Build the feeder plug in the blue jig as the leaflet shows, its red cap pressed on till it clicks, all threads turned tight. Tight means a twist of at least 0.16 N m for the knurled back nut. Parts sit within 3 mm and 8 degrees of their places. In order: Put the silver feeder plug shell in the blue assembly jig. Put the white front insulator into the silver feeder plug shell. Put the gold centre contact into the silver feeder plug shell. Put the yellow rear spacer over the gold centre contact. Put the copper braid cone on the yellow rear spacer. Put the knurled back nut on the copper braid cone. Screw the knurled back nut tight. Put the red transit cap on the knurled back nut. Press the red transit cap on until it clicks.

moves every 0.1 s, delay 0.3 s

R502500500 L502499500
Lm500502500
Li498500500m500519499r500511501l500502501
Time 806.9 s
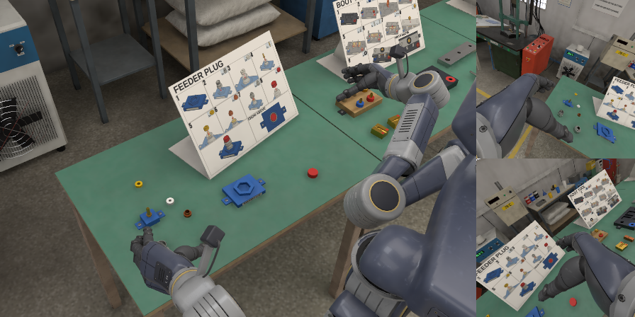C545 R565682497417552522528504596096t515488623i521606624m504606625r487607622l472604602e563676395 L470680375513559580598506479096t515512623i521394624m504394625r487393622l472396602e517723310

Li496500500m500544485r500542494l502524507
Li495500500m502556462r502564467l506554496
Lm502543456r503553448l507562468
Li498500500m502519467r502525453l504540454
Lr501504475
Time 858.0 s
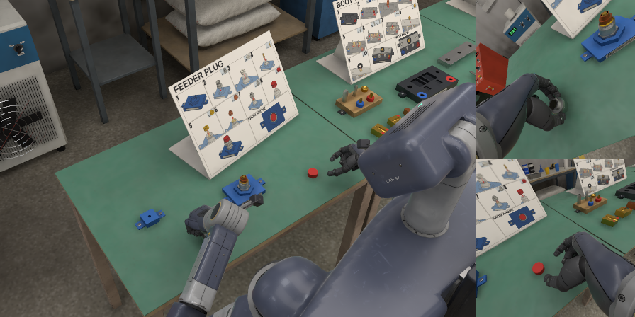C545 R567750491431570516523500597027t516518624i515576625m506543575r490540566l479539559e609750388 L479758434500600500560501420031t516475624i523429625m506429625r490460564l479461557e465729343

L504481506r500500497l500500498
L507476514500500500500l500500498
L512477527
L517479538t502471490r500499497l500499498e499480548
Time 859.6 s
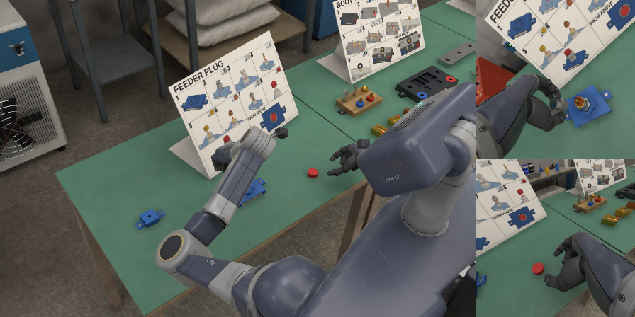C545 R567750491431570516523500597027t516518624i515576625m506543575r490540566l479539559e609750388 L494738471500600500560500420030t515475624i524431625m506429625r490458556l478458551e470710385

L509500505
L518501511
L519504512
L515507510
L508510505
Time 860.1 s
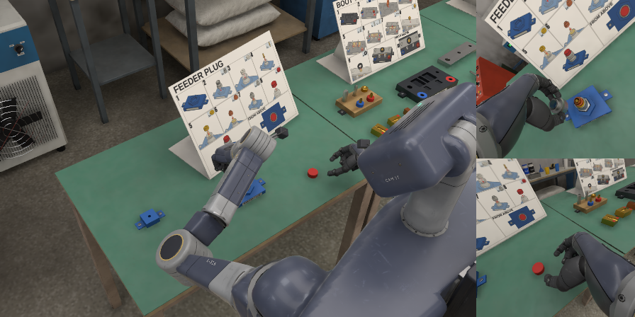C545 R567750491431571516523500597027t516518624i515576625m506543575r490540566l479539559e609750388 L496739472500600500560500420030t515475624i524431625m506429625r490457556l478458551e471710386

L503512500
L500513498
L500512498
L500507499
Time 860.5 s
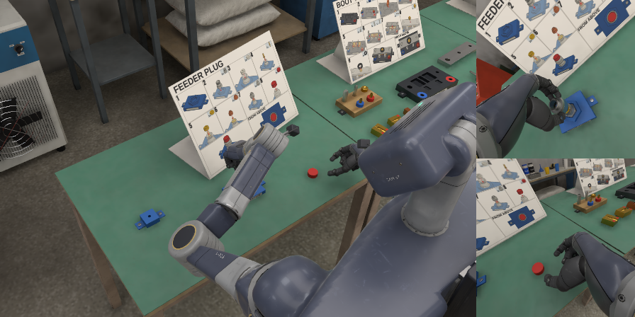C545 R567750492431570516523500597027t516518624i515576625m506543575r490540566l479539559e609750388 L502742477500600500560500420030t515475624i524431625m506429625r490457556l478458551e476710390

hold
hold
hold
L499501499500508500500t502475492i497512497m500514495r500499500e493499495
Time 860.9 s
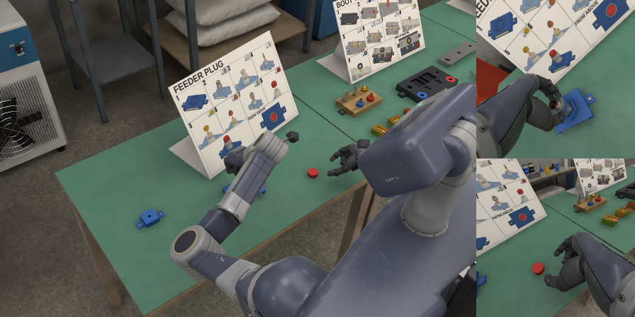C545 R567750491431570516523500597027t516518624i515576625m506543575r490540566l479539559e609750388 L502746477500600500560501420030t515475624i524431625m506429625r490457556l478458551e477712389

L499501499500518500500t501477493i498511497m500512495
L500502499500533500500t501479494i498510498m500511496
L500502499499545500500e479500480
L500501499500548500500m500510497
